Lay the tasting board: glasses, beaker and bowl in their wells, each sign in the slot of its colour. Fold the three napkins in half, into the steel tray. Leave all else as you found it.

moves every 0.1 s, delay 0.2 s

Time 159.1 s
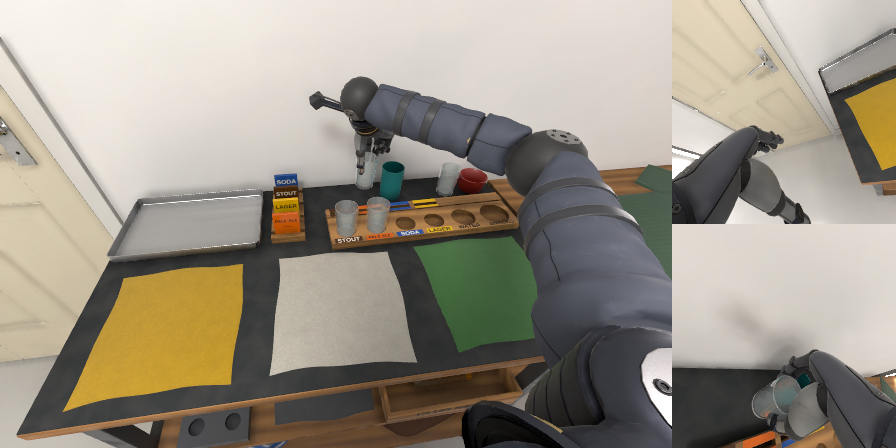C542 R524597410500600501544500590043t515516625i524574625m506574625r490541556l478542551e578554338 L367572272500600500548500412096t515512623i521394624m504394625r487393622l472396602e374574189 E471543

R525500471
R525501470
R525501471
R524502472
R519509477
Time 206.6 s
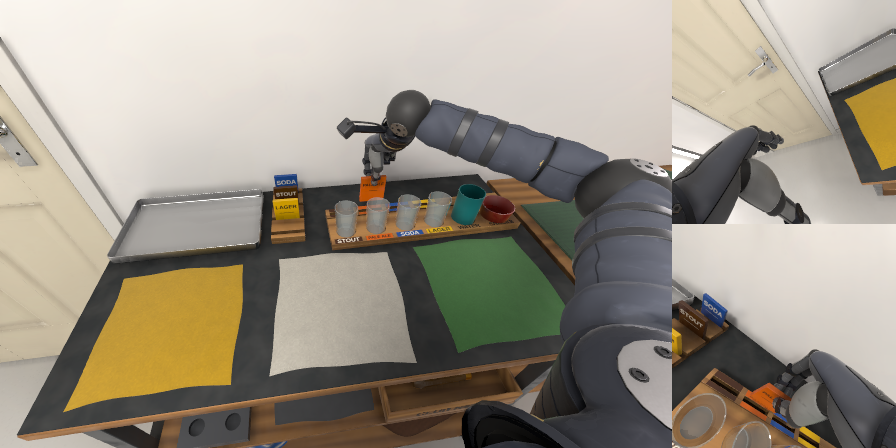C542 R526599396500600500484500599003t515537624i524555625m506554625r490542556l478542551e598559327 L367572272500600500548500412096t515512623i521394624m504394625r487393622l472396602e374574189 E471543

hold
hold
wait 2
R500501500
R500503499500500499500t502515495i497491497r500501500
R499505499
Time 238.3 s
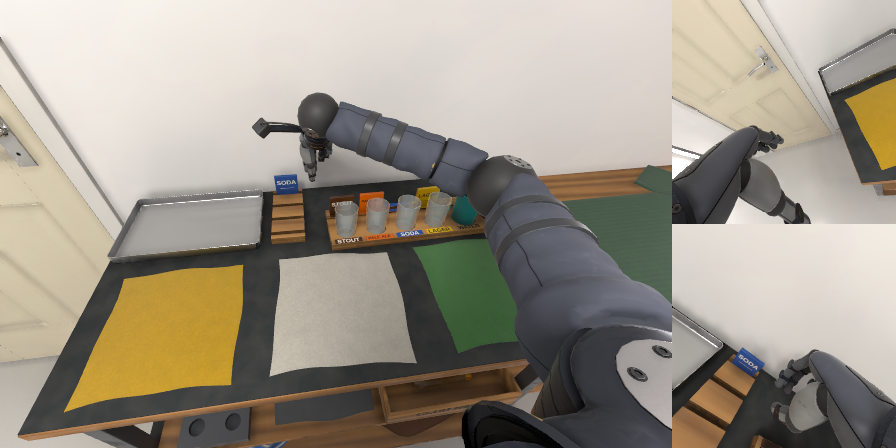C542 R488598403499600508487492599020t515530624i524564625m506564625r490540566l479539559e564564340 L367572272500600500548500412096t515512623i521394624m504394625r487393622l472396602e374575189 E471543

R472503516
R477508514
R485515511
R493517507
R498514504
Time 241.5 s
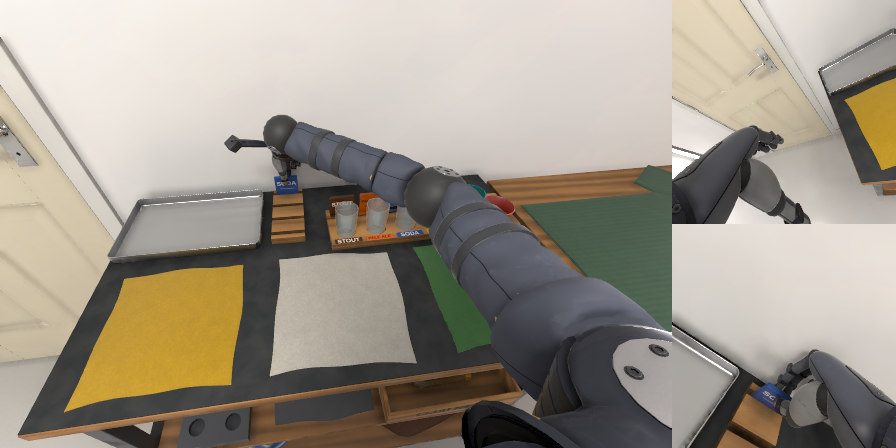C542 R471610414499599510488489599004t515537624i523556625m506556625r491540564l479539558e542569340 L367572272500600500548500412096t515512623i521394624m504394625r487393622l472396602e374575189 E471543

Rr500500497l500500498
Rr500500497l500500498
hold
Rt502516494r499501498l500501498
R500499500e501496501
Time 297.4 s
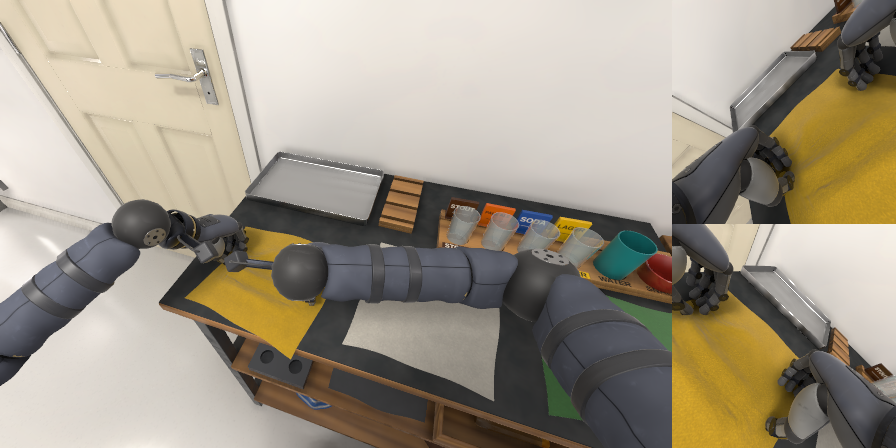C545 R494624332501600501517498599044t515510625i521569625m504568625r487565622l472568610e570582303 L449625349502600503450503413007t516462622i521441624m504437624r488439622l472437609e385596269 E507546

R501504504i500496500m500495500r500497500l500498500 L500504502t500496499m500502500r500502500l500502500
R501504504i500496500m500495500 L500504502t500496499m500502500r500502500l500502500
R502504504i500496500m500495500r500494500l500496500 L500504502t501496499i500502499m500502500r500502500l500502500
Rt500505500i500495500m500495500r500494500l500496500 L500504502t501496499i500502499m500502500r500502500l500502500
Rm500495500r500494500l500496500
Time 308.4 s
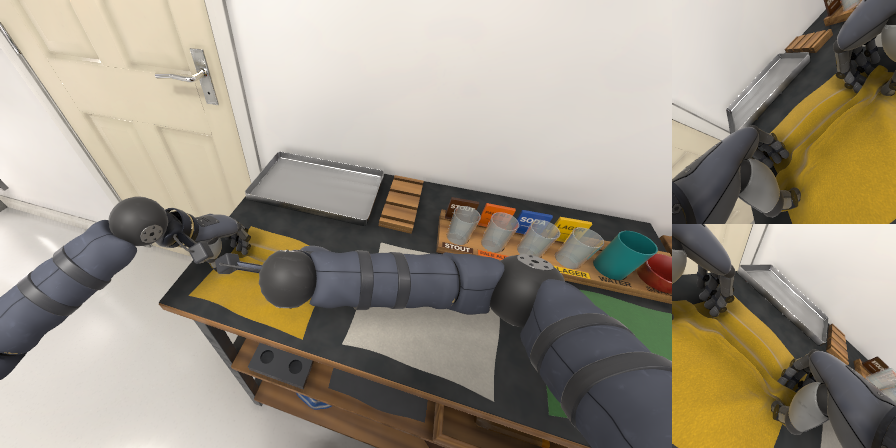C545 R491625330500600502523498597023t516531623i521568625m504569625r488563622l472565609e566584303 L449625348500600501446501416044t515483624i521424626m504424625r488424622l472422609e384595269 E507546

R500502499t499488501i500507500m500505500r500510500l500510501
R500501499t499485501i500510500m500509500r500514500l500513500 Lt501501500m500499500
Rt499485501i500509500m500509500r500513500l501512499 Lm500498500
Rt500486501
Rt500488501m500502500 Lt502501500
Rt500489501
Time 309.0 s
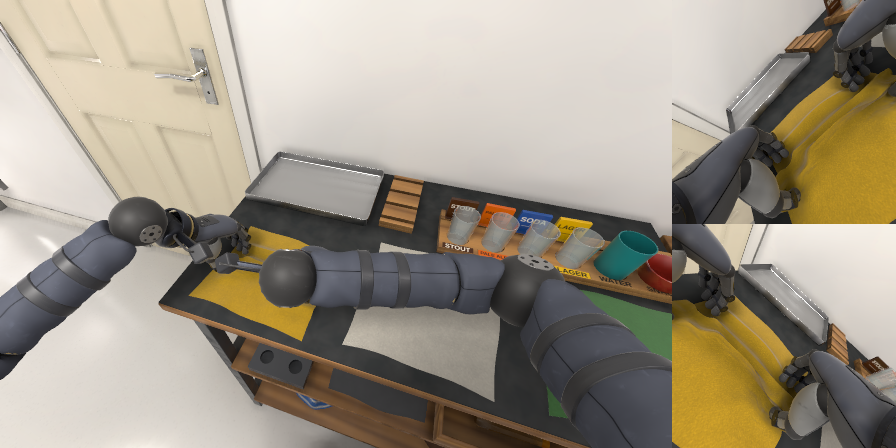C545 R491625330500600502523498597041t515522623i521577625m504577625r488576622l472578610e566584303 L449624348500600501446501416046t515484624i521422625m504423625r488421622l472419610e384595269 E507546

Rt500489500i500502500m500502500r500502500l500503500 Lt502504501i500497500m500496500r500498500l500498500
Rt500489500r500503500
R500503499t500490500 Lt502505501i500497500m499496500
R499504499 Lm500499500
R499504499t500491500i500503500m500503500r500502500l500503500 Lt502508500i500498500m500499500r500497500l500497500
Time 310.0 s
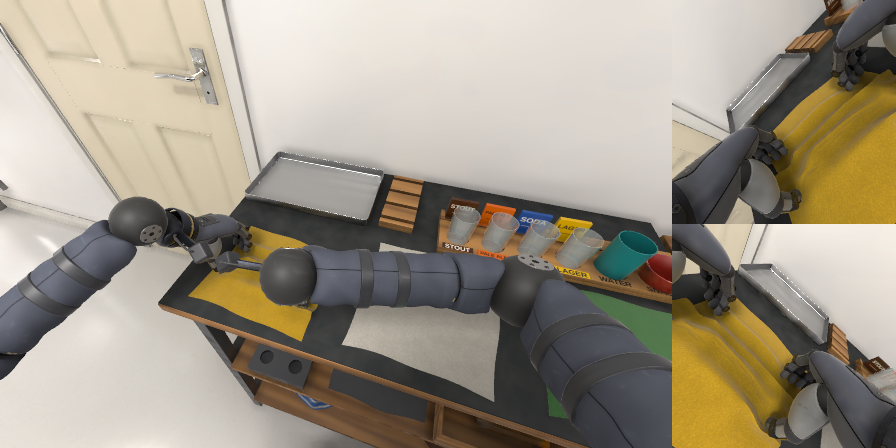C545 R491625330500600501523499597058t515510624i521583625m504583625r487584622l473586609e566584302 L449624348500600502446502416053t515486624i521418625m504418625r488417622l472414610e384595269 E507546

Rt501488500i500502500m500502500r500502500 Lt501514500r500498500
Li500499500
Rt501488499i500502500m500504500r500502500l500502500 L499505499t501514499i500498500m500497500r500497500l500498500
Ri500502500 Lt501513499i500498500
Rt500486498i500504500m500504500r500504500l500503499 L499504498t501515499i500497500m500496500r500497500l500497499
L499504498t501514499i500497500m500496500r500497500
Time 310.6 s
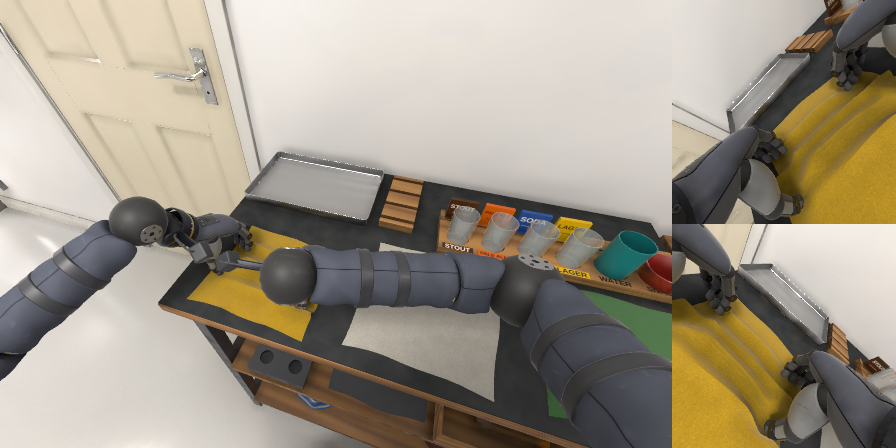C545 R491624330500600501523499597064t515507625i521586625m504586625r487586622l472589609e566584302 L449624348500600502446502416062t516492624i521415625m504415625r488414622l473412609e384595269 E507546

Rt500488498i500504500m500506500r500504500l500503499 Lt500514499i500495500m500493501r500495500l500495498
Rm501506500
Rt500496500i500504500m501508501r500504500l500506498 Lt500511498i500495500m500491500r500495500l499494498
Rt500498500m501509501 L500504500t500505499m500491500r500497500
R500504501t500498500i500504500m501511501r500505500l500504498 Lt500504499i500495500m500488500r500496500l499494498
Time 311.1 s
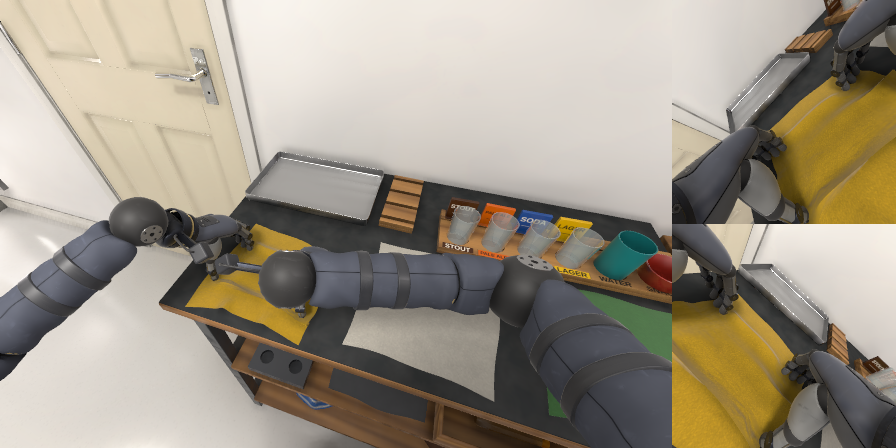C545 R491625330500600502523498597083t515493623i521591625m504590625r487592622l472592608e566585303 L449625348500600502446502416082t516507624i521409626m504411625r487408622l473410609e384595269 E507546

Rt500499500m501511500r500503500 Lt500501500m500488500
R501505501t500499500m501511500 L501504502t500499500m500489500
Rt500501500m500510500 Lt500497501m500496500r500501500l500499500
Rm500508500 L500504501t500488503i500503501m500503501r500506500l500503501
Rt500502501 Lt500480504i500507501m500506501
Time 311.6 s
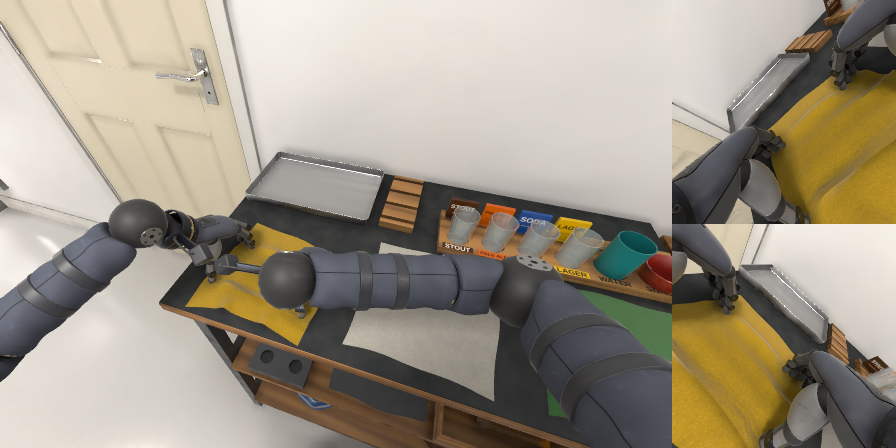C545 R491625330500600502523498597089t515493623i521596625m505596625r487596622l473594607e566585303 L449625348501600502446502416094t515512623i521404626m504402625r487403622l472404607e384595269 E507546

R501504502t500503501m500506500 Lt500473503i499510501m500508500
Lt501471502i499511500m500510500
Rt499506501i500499500m499500500r500496500l499499500
Rt500512502i500495501m499497501 L500505502t501482501i500504500r500502500l500502501
Rt500519502i499492501m500494500 Lt501489500r500504500l500504501
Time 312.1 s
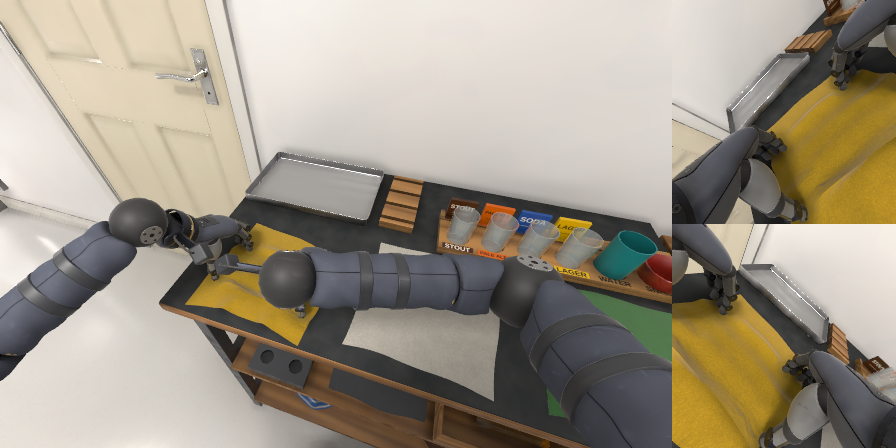C545 R491625330500600502522498597090t516494624i521596625m505600625r487596622l473594607e566585303 L449625348500600501446501416076t515501625i521411627m504409625r487409622l472407608e384595269 E507546

Rt500521502i499492501 Lt500493500i500498500r500504500
R501505502m500494500
Rt501518501i500496500m500496500r500499500 Li500499500r500502500l500501500
R501504503t501516500 Lr500501500
R502503503t501509500i500501500m500499500r500501500l499505498 L501503503t500496500i501496499m500498500r500498500l500498500
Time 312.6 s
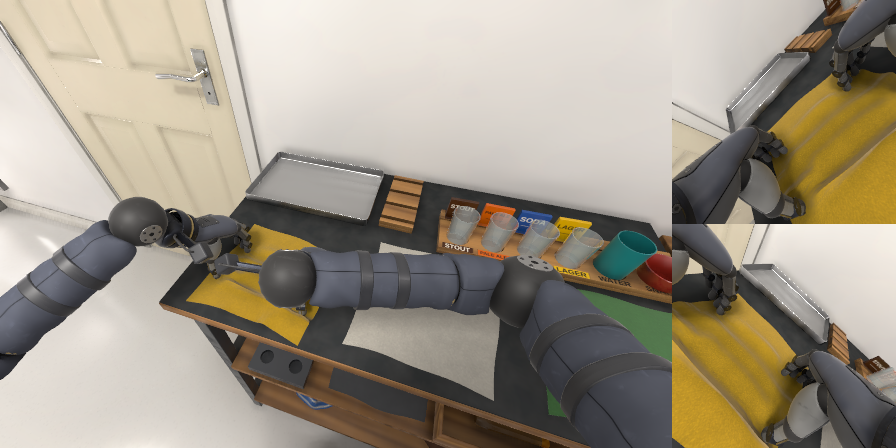C545 R491625329500600501522499598078t515500625i520589626m504596625r487593622l473590609e566585303 L449625348500600501446501416069t515497625i520415626m504412625r487413622l472411609e384595269 E507546

R502502503501501499500t500498499i500507499m500502500r500504500l499507497 L501502504501501499500t500501499i501492499m500495500r500493500l500495499
R502500503501502499500t500492499i500510499m500504500r500506500l500507497 L501500504t500503499i500491499m500494500r500491500l500493498
R501499502t500492499l500507497 L500499503501501499500t500502500m500494500
Rt499493499l499505498 L500499501t499502500
Rt500498500 Lt500501500m500499500
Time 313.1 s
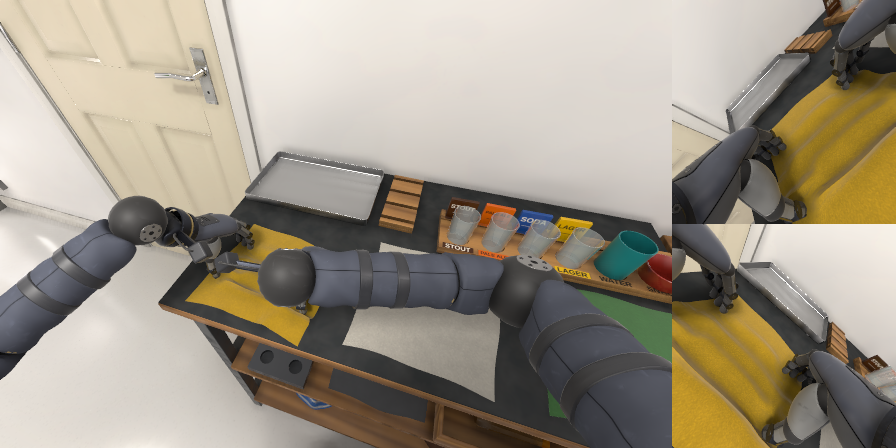C545 R492624329500600501524499597082t515499624i521595626m504596625r487597622l473593608e566585302 L449624348501600502445502417078t515500624i521407625m504407625r487407622l472406607e384595269 E507546

hold
Rt500509500i500493500m500493500r500494500l500493503 Lt500494500i500507500m500507500r500506500l500506502
Rt500506501i500498500m500499500l500496502 Lt500488500i500512500m500512500r500511500l500511502
Rt500511501i500495501m500497500r500494500l500496502 Lt500488500i500512500m500512500r500511500l500510502
Rt500504500i500496500m500495500r500497500l500496501 Lt500489500i500505500m500510500r500511500l500506500
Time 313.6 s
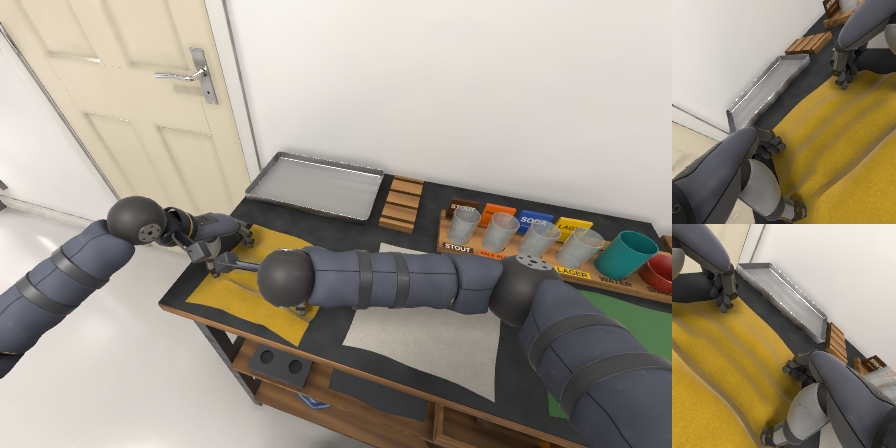C545 R491624329501600501524498597079t515500624i521594625m504594625r487595622l472594607e566585302 L449624348501600502445502417074t515498625i521410625m504409625r487408622l472408608e384594268 E507546

Ri500496500m500495500r500496500 Lt500497500i500505500m500505500r500505500l500504500
Rt500501499m500495500r500496500l500497501 Lt500497500m500504500r500504500
Rt500503500i501497500m500495500r500496500 Lt500500499i500501500m500501500r500505500l500505500
Rr500497500 Lt500490499i500504500m500503499r500506500l500505500
Ri500496500 Lt500499500i500501500m500501500r500502500l500501500
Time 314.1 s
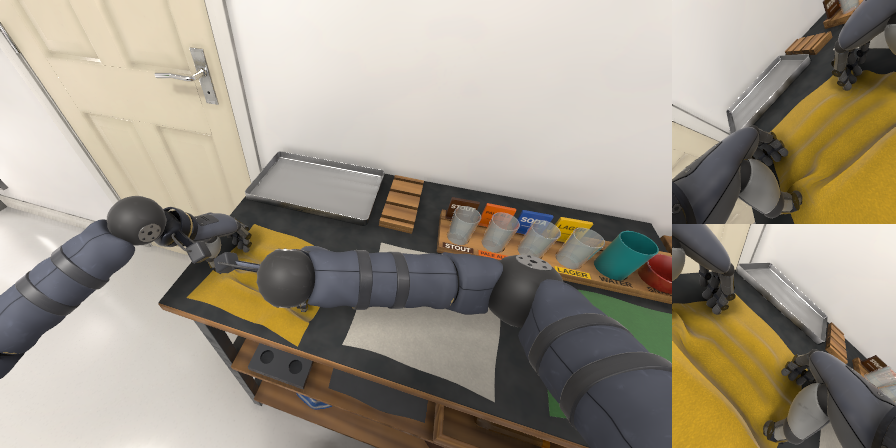C545 R491624329501600501524498597068t515506624i521589626m504589625r487588622l472589609e566585302 L449624348501600502445502417051t515487625i521421625m504421625r488420622l472419609e384594268 E507546

Rt500509500i500497500m500498500r500496500l500496500 Lt500491500i500506500m500503500r500504500l500504500
Rt501519498i499492500m500496500r500496500 Lt500503500i501499500m500499500r500497500l500497500
Rt501521497i500491499m500494499r500496500l500496500 Lm500499500
Rt501513498i500492499m500493499r500494500l500495500 Li500497500
Rt500504500i500495500m500493500r500491500l500492500
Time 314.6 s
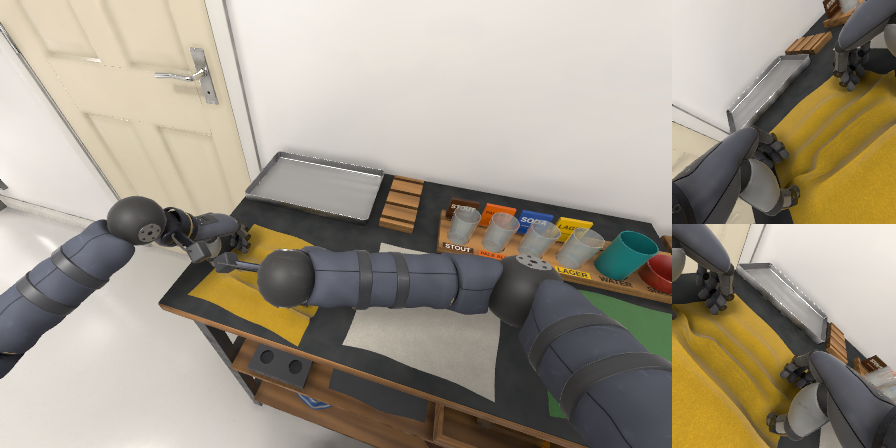C545 R491624329501600501524498597047t516520624i521582626m504583625r487583622l472584610e566585302 L449624348501600502445502417043t515482624i521424625m504423625r488424622l472422609e384594268 E507546

Rt499498501m500495500r500491500l500492500 Lr500499500
Rt499497501m500496500r500493500l500493500
Ri500498500m500497501r500495500l500495500
Rt500498501i500499500
Rr500497500l500497500
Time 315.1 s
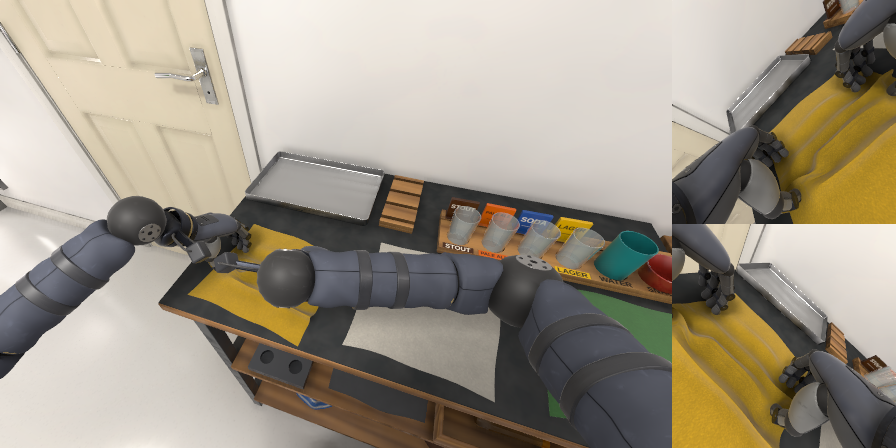C545 R491624329501600501524498597033t515526623i521575625m504575625r487572622l472574610e566585302 L449624348501600502445502417048t515485624i521422625m504422625r487421622l472419609e384594268 E507546

Ri500499500m500498500
Rr500498500l501497500
Rm500498500r500498500
Ri500499500
hold
Rm500499500r500499500l500499500
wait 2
R501498500 L500498500
R501496500t500499500i500499500r500502500l500502500 L500496500
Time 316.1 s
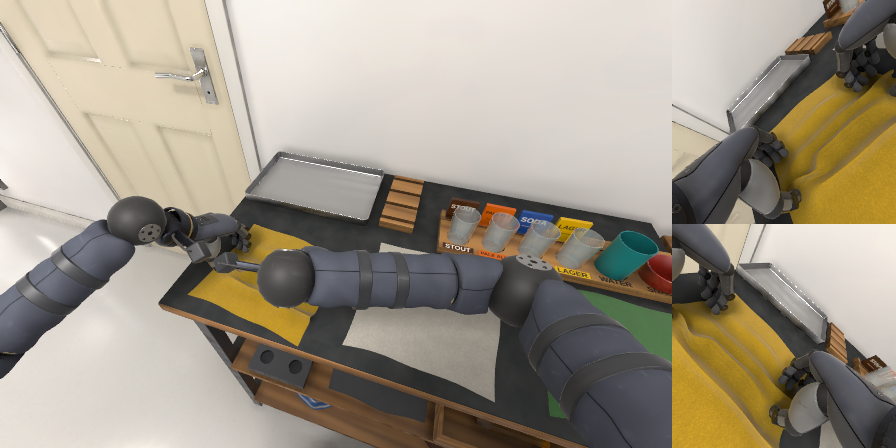C545 R491624329501600501524498597032t515525624i521572625m504570626r488566622l473568610e566585302 L449624348501600502445502417048t515485624i521422625m504422625r487421622l472419609e384594268 E507546

R500494500t500498500m500501500r500504500l500504500 L501494500
R500493500t500495500i500502500m500504500r500508500l500508500 L501492500t500504500i500496500m500495500r500496500l500496500
R500492500t500487500i500511500m500512500r500515500l500514500e500492503 L500490501499500500500t500512500i500488500m500488500r500488500l501491500
R501491501499500500500t500481500i500518500m500517500r500515501l500518499e502488505 L500490502l501491500
R502492503498499500500t500484500m500516500r500514500e504487505 L502492505498499501500
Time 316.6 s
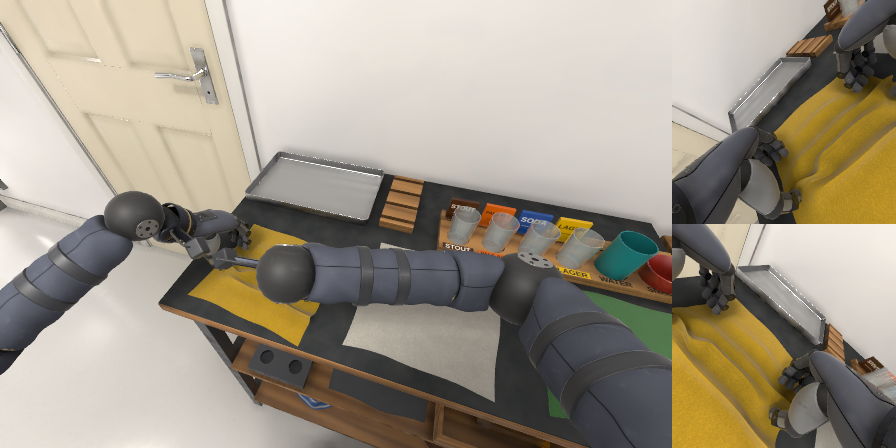C545 R492622329501600501524498597036t515521624i521573625m504573626r488572622l473574610e566584303 L449621348501600502445502417052t515487624i521419625m504419625r487419622l472417609e384594269 E507546

R504493505497498501500r500510499e507488504 L504494508498499502500l500497499
R506495507497498501500l500502499e509491502 L505496510498498502500m500499500
R506497508497498501500l500502499 L505498510497498502500
R506498508497498501500 L505499510497498501500
R506499508497498501500l501500500 L505499510498498501500
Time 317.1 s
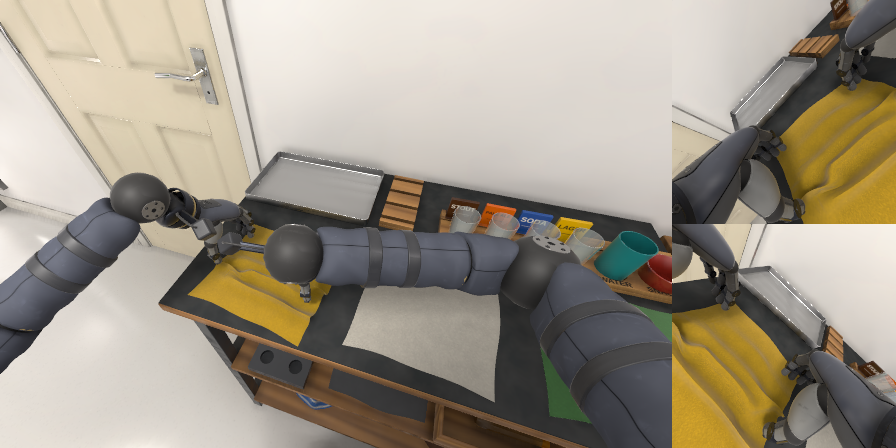C545 R493618331500600497521503598072t515504624i521590625m504590626r487590621l472590609e568578305 L450618352499600498447498416072t515497624i521410625m504410625r487410622l473408608e386594275 E507546

R507500508 L505500510498498502500
R507500509498499500500l500499501 L505499510497498502500
R506500508497498500500 L505500510497499502500
R505501507497498501500l499501500 L505501510498499502500
R504505506498499501500 L504505508499499501500
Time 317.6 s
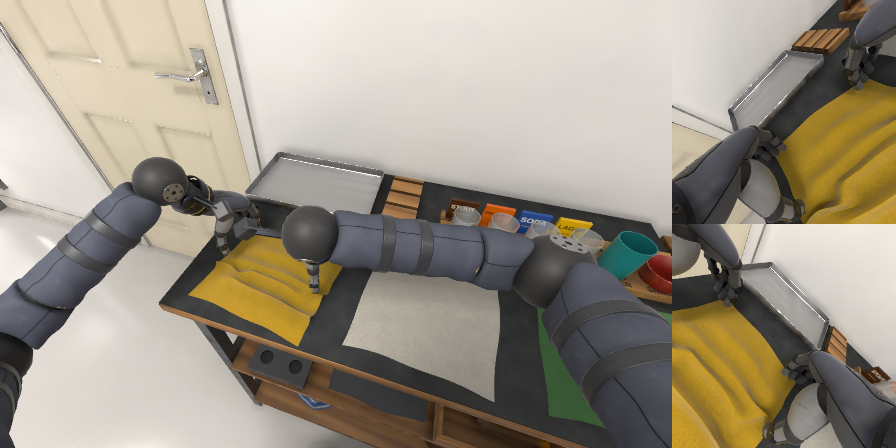C545 R497618336499600492518508598072t515503624i521590625m504591626r487591621l473591608e572577304 L453618357496600492450492414072t515497624i521410625m504410625r487410622l472408608e392595283 E507546

R503508504 L503507505499499500500
R502508501 L501508502
R501507500 L500508501
R500506500 L500507500
R500504500 L500504500
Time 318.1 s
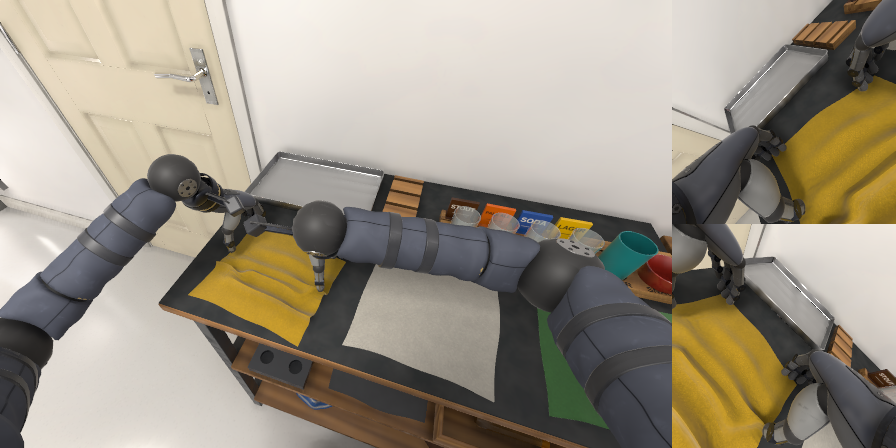C545 R499621338498599490517511598072t515503624i521590625m504591626r487591621l472592608e575578304 L454621360495599490451489414072t515497624i521410625m504410625r487410622l472408608e396596286 E507546

R500502499
hold
L500500499
hold
hold
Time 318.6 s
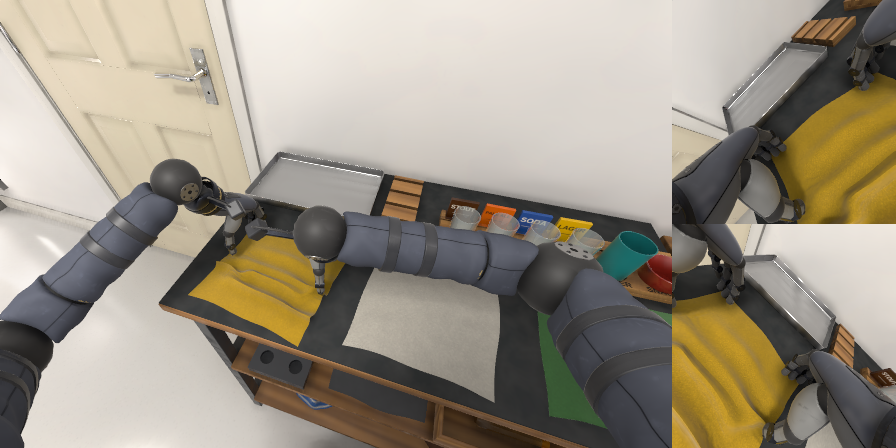C545 R499623338498599490517511598072t515503624i521590625m504591626r487591621l472592608e575579303 L454623360495599490451489414072t515497624i521410625m504410625r487410622l472408608e396597286 E507546

R500501500 L500500500
R500502500 L500501500
R500503500
R500503500 L500501500
R500503499 L500501500
R500503500 L501502500
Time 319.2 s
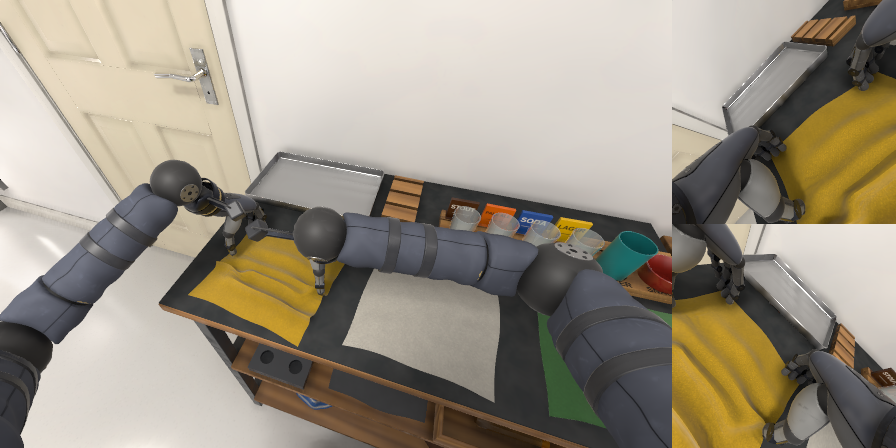C545 R498623338498599490517511598072t515503624i521590625m504591626r487591621l472592608e575579303 L454623360495599490451489414072t515497624i521410625m504410625r487410622l472408608e396597286 E507546

R500503501
R500503502m500499500 L500501502
R501503504t500502500 L501501503
R502503507m500501500 L501501505
R503503509 L501502506
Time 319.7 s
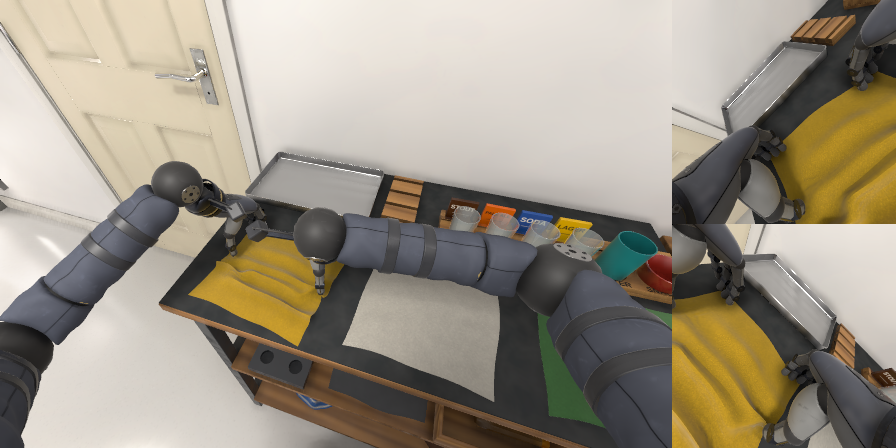C545 R498624338498599490517510598072t515502624i521590625m504589625r487591621l472592608e575580303 L454624360495599490451489414072t515497624i521410625m504410625r487410622l472408608e396597286 E507546

R504503510t501501500i501503500m499504500 L502502507
R504503511 L502502507m500497501
R504503511i501505500m499505501 L502503507
R504503511t500499501i500507500m500504501 L501503507
R504504511t500499500 L501503507i500498500m500495501
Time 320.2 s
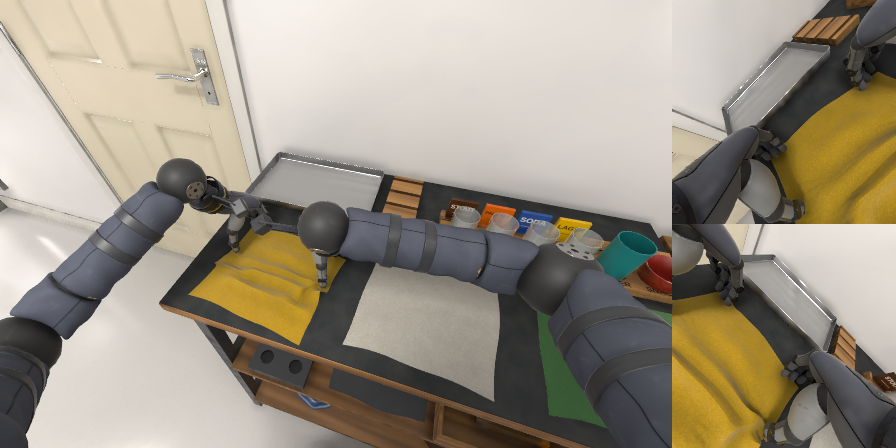C545 R500624343498599490517510598068t515504624i521586626m504589625r487591621l472592608e575579304 L455624363495599491451490414071t515497624i521411625m504412625r487410622l472408608e398597288 E507546

R504504512499500500500i500507499m500505500 L502503508m500494501
R504505512 L502504508
R504505512i500507499 L502504508i501498500m499493500
R504504511 L502504508m499492500
R505504512i500508499m501506501 L502504508m499491500
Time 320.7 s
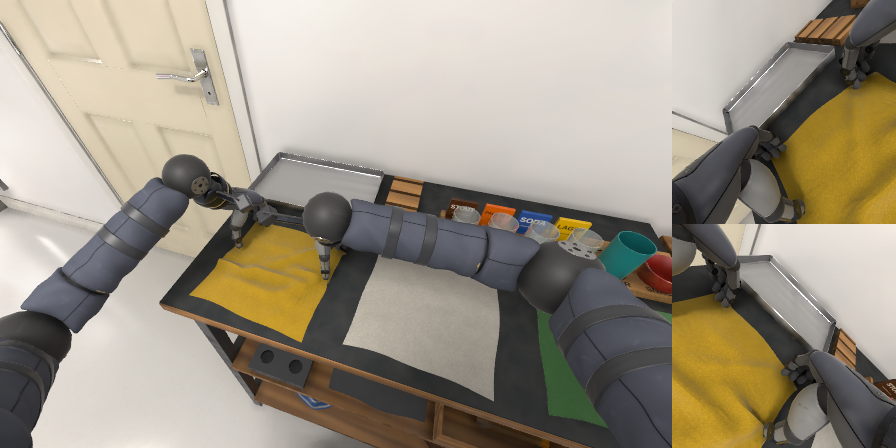C545 R501624348498599490516510598070t515504624i521588626m504589625r487591621l472592608e575579304 L456624367495599491451490414070t515497624i521410626m505413625r487410622l472408608e400598290 E507546

R505504512 L502504508m499492500
R505505512i501506499 L502504508
R504504511 L502504508i500497499
R504504511i501503500m499507501 L501504507
R503504510i500498500m499508501 L501504507
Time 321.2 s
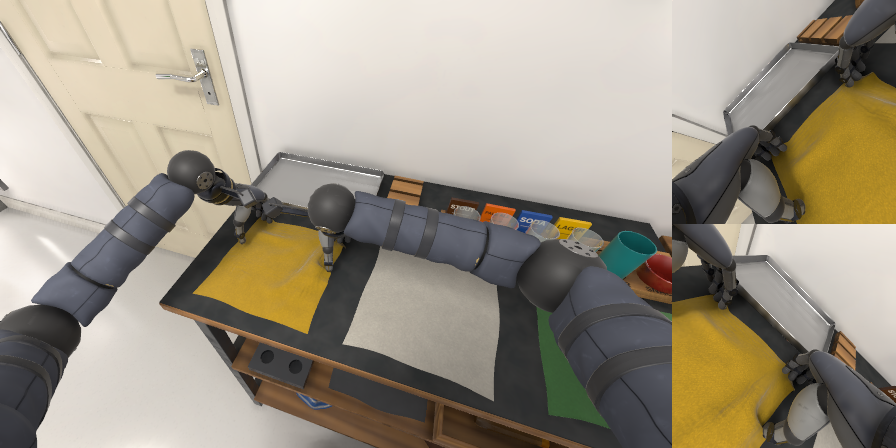C545 R502624353498600490516510598072t515504624i521593625m505588625r487591621l472592608e575578304 L457624370496600491451490414072t515497624i522410626m504409625r487410622l472408608e403597293 E507546

R503505507i499495501m499509501 L501504506i499499500m499494501
R503505506m499510501
Ri499496500 Li500501500
Ri499498500m499511501 Lm499493501
hold
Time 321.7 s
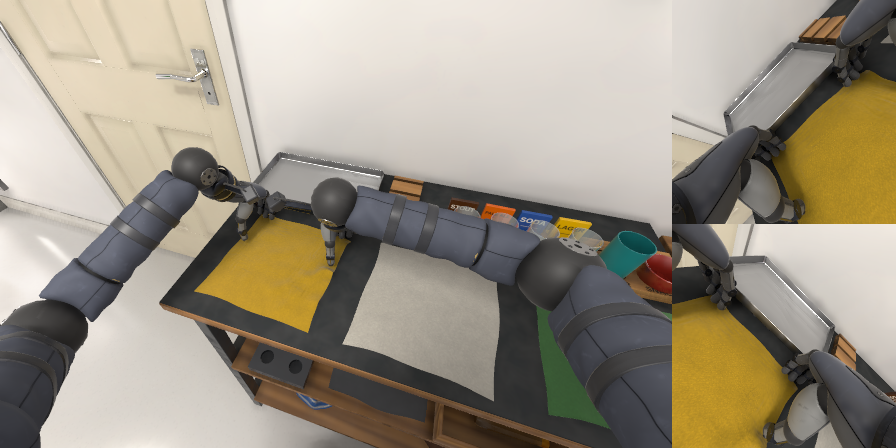C545 R503624356498600490516510598071t515504624i521591625m504588625r487591621l472592608e575578305 L458624372495600491451490414073t515497624i521408625m504410625r487410622l472408608e404597294 E507546

L500504502m499492501
Ri500498500r500499500 Lt500499500i500502500m499493501l500501500
R502503502t500499500i500500501m500513500r500501500l500501500 L500502502t500500501i500500501m499491501r500499500l500499500
R502500502 L500500502l500499500
R501496501i500501500m500512500r500501500 L500496501
R500491499 L500491499
R497489493501500500500i500501499m500497500 L498489494501500500500m500501500
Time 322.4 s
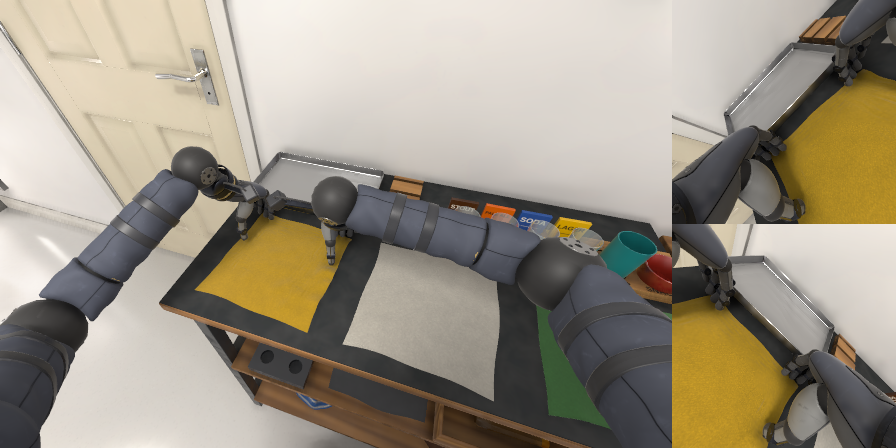C545 R504623356498599490517510598074t515503624i521590626m504595625r487591621l472592608e575577304 L458623372495599491451490414074t515497625i521409626m504407626r487409622l472407608e404597294 E507546

R494491486502500499500m500491500 L496490488502501499500m501506500
R492495483503501499500m500491500 L494495484503501499500
R492498482503501499500m500494500 L493498483503501498500m501505500
R492501482503501499500 L494500482503501498500
R492501482504501499500 L494500482503501498500
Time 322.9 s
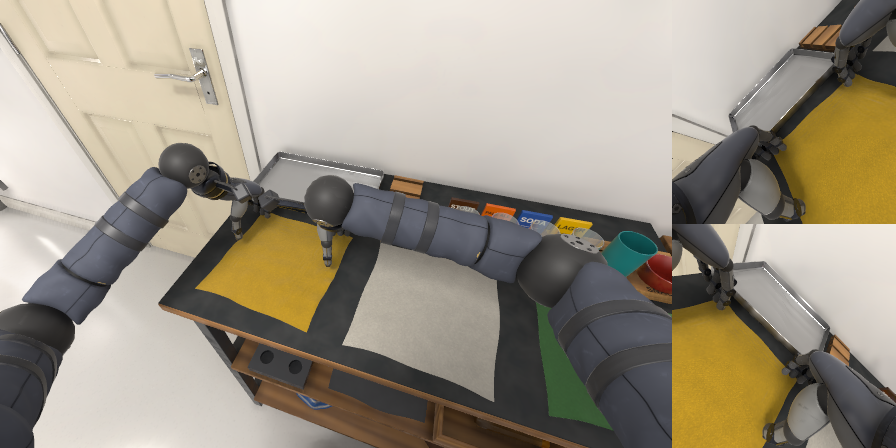C545 R501619351499600492517508598075t515503624i521591625m504594625r487591621l472591608e574576304 L456619368496600494450492414074t515497625i521409626m504407626r487409622l473408608e400596291 E507546

R492500481504501500500 L494501482503501498500
R492500481503501500500e495501501 L494501482503501498500
R493503484502501499500 L495503485
R494506488 L496506489
R497509493 L498508494m500500499
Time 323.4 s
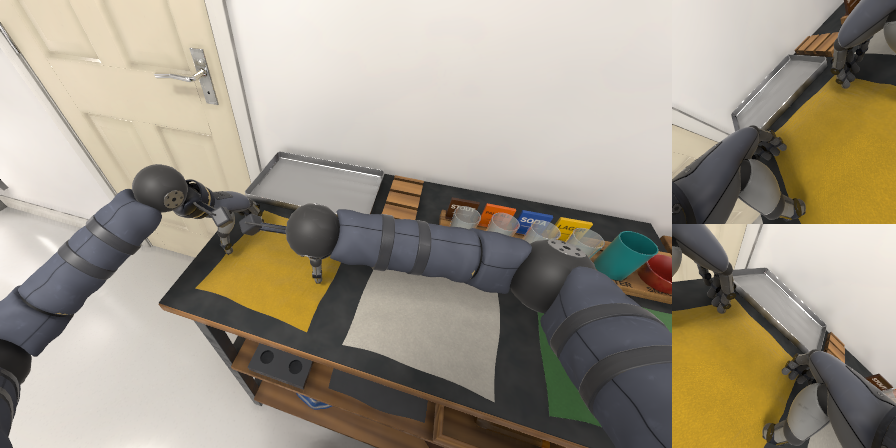C545 R497619341500600499519501598073t515503624i521591625m504591625r487591621l472591608e572578304 L453619358500600500448500414073t515497625i521409626m504409626r487409622l473408608e391596280 E507546

R499508498 L500508498
R500505500 L500505500
L500502500
hold
hold
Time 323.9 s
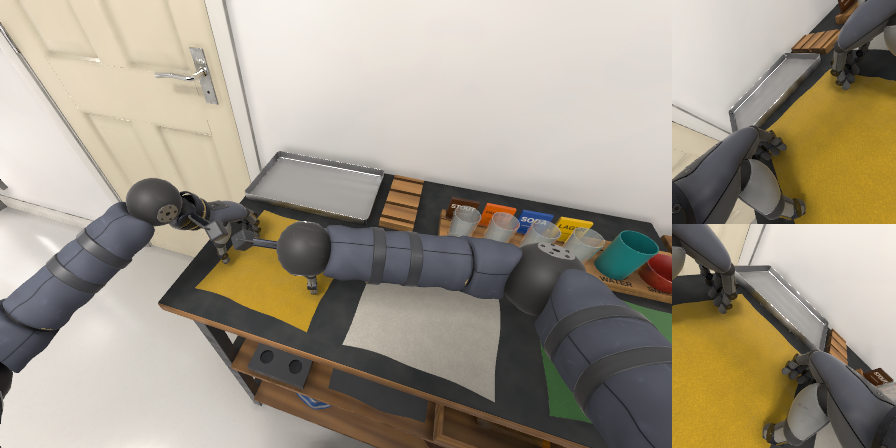C545 R495622338501600500520500598073t515503624i521591625m504591625r487591621l472591608e571580304 L452622355500600500448500415073t515497625i521409626m504409625r487409622l473408608e389597276 E507546

R501500500
L500500501
R500501500 L500501501
R500502501 L501502502501501500500
R501502501501501500500 L502502503
R501502501 L502502503501501500500
R501502501501501500500 L501502503501501499500
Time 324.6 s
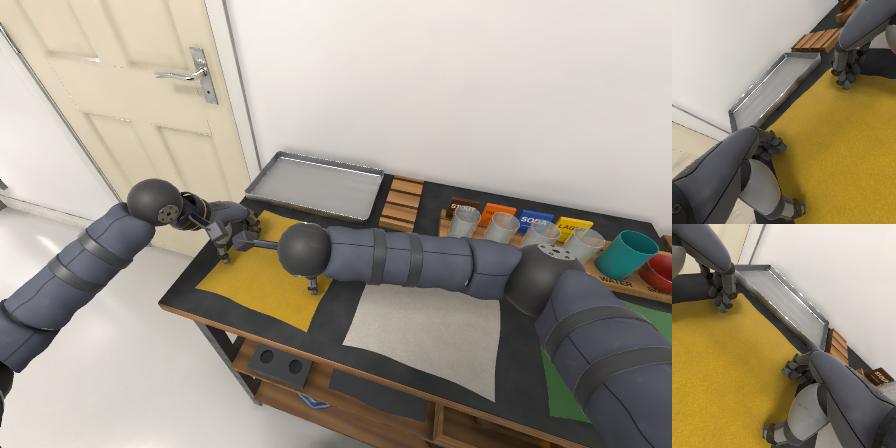C545 R496623338501600500520500598073t515503624i521591625m504591625r487591621l472591608e571580304 L452623355500600500448500415073t515497625i521409626m504409625r487409622l473408608e389597277 E507546

hold
R500501501500501500500 L500501501500501500500
hold
hold
hold
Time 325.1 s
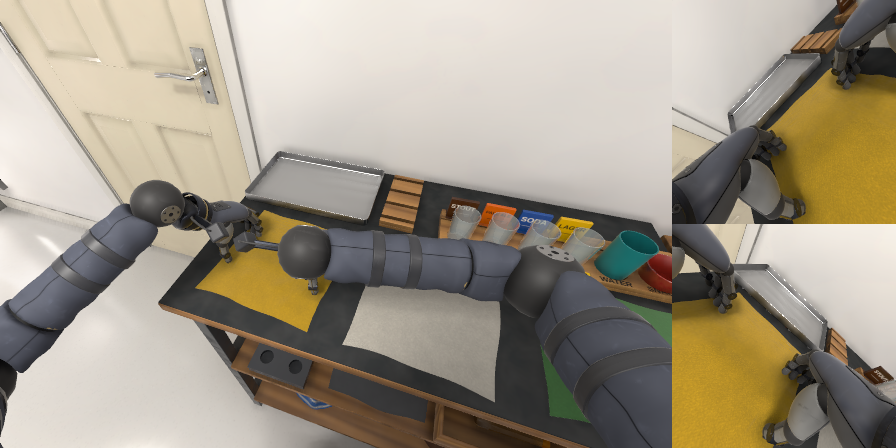C545 R496624339501600501522499598073t515503624i521591625m504591625r487591621l472591608e571581303 L452624357501600501446502416073t515497625i521409626m504409625r487409622l473408608e390597277 E507546

R500501499 L501500500
R500502499 L501502500
R501504500 L500503500
R501505500 L500504500
R500506500 L500504500
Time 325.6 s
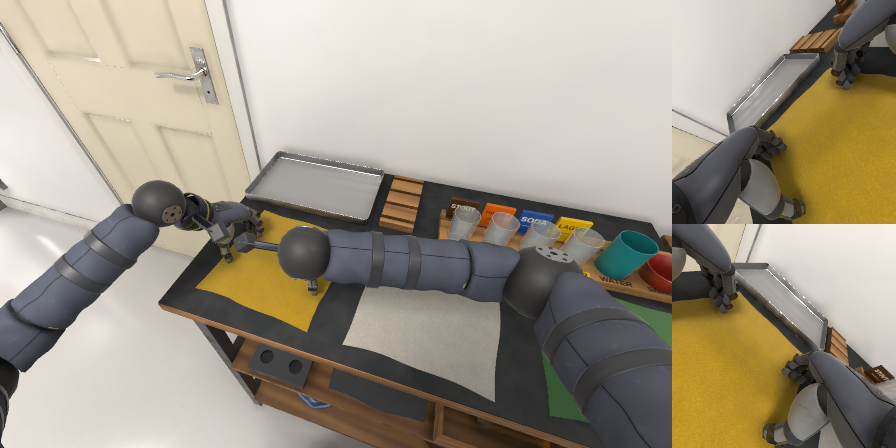C545 R496624339500600501522499598074t515503624i521591625m504591625r487591621l472591608e570581303 L453624357501600501446501416073t515497625i521409626m504409625r487409622l473408608e390598277 E507546

R500506500500500500500 Lt500500499
L499505500
hold
Lt501500500
R500505500
Rt500505500i500497500m500499500r500493500l500495501 Lt501496501i500499500r500505500l500503501
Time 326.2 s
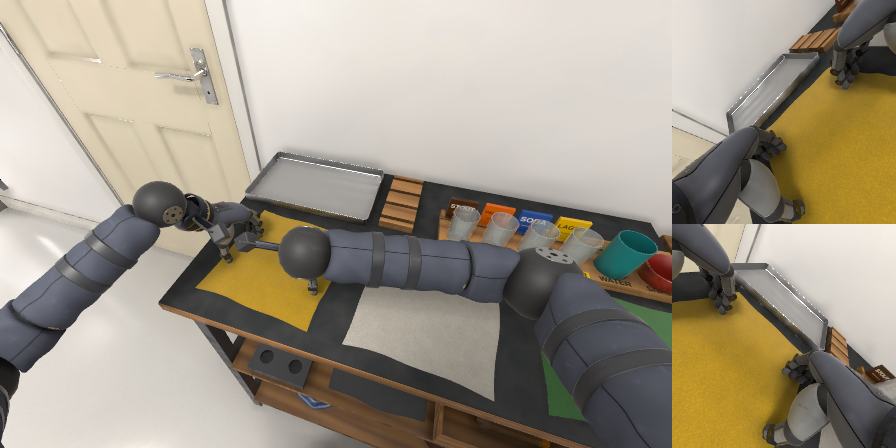C545 R496624339500600501522499598074t515502624i521591625m504591625r487591621l472591608e571581304 L453625357500600501446501416073t514497624i521409626m504409625r487409622l473408608e390598277 E507546

Rt501512501i500493501m500497500l500495501 Lt501489501i500502500m500503500
Rt501520500i500490501m500495500 Lt501482500i500506500m500504500
Ri500492500m500494500 Lt501475498i499510500m500506500
Rt502527497i500489499m500493499r500498500l499502498 Lt502466495i499515500m500508500r500501500l499500500
Rt502527496i500489498m500493499r500496500l499500498 L501505503t502469494i500514499m500509499r500504500l499503499
R502505504t503527496i500490499m500492500r500494500l500496498 Lt502482496i500513498m500511499r500509500l500508499
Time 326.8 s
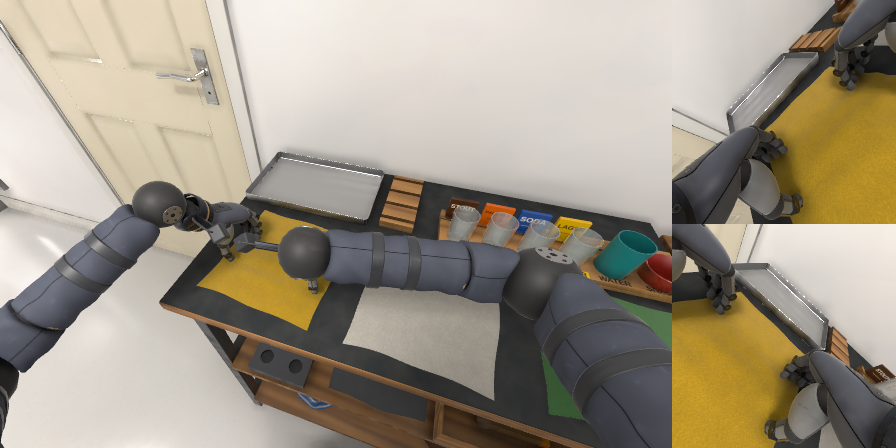C545 R495624339500600501522499598061t514508625i521582626m504586625r487585621l473583611e571582304 L452624357500600501446501416056t515485624i521416626m504414625r487413622l473413610e390598278 E507546

Rt502518497m500493500r500491500l500493499 Lt500498500m500509499r500512500l500511499
Rt501506499m500493500r500491500l500492500 L499505499t499505503i500508499m500506500r500511500l500509499
Rt499497501i500499500m500495500r500491500l500492500 Lt499508503i500506500r500508500l500507500
R501504499t499495502i500500501r500495500l500495500 L499505498t499508502i500504500m500501501r500503500l500503500
Rt499490502i500505501m500499501r500502500l500502501 Lt499511502i500501500m500497501r500497500l500497501
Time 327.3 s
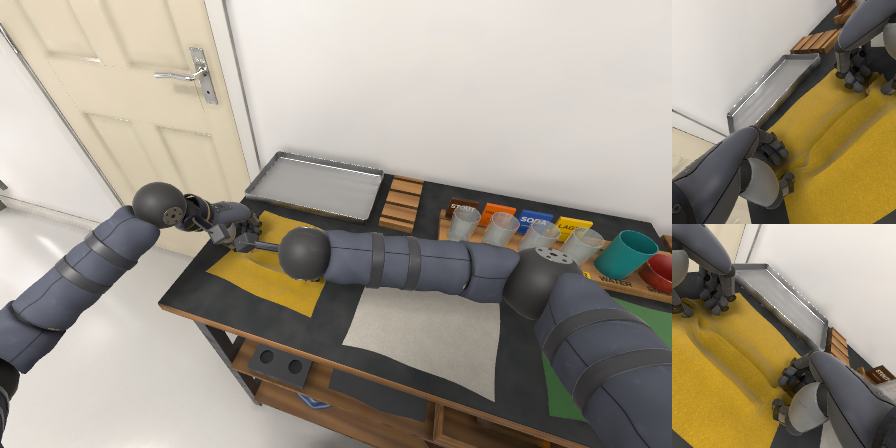C545 R496625339500600502522498598026t516532621i521569624m504577624r487574621l472576609e571581303 L453625357501600502446503416024t516464621i521423625m505427624r487427622l473425609e390598277 E507546

Rt499485502i500510501m500503501r500509500l500509500 Lt499517502i500498500m499493501r500492500l500492500
Rt499483502i500511501m500506501r500510500l500510500 Lt500518502i500497500m499492501r500491500l500492500
Rt499482502i500510501m500506501 Lt500520502i500497501m500493501l500494500
Rt499482502i500507501m500506501 Lt500520502m500494501
Rt499481501i500505500 Lt500520501i500499500
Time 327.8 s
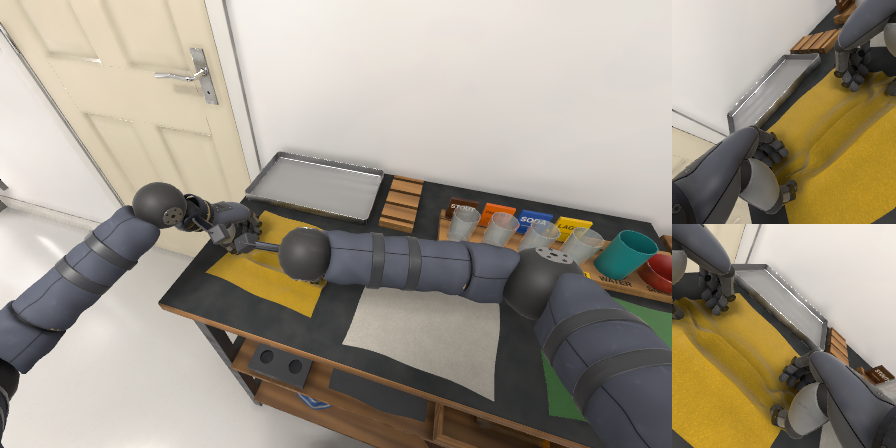C545 R496625339500600502522498598038t516525623i521578625m504578625r487579621l472582609e570581303 L453625358501600502446502416038t515474623i521421625m504422625r487421622l472419609e390598277 E507546

Rt499481501i500501500m500504500 Lt500520501m500496500
Rt499480500i500498499 L498506498t500520501
Rt499481500m500502500 Lt500519500
R499505497t499495501i500499500m500499500r500497500l500497500 L498506498t500502500i500501500m500501500r500505500l500505500
Rt500509500i500497500m500497500l500496500 L498506498t501488499i500506500m500504500
